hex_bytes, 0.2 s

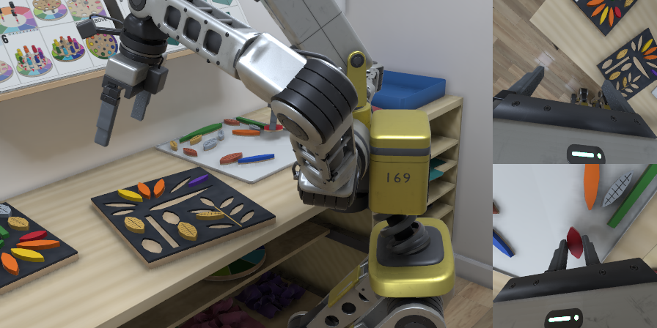R 45 611 1785, -17 98 2, 11 0 99, 28. L -217 282 874, -39 91 12, 28 0 96, 110. Base. Camera 668, -3 38 92, 100 7 0

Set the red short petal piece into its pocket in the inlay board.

8FA5FA80E8057F879ED5B800800800800800800000800800800
